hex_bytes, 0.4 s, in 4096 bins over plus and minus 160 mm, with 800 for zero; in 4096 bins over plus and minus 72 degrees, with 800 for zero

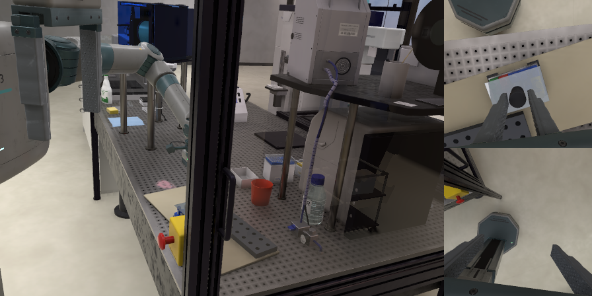R -197 151 505, 0 100 0, -14 0 -99, 128. L -55 629 1193, 1 100 0, -43 0 90, 38. Base. Camera 1597, 2 34 94, 100 -7 0

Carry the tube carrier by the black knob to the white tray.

8008008008008008000007F87FE8027FB7FE2A1B42800800800
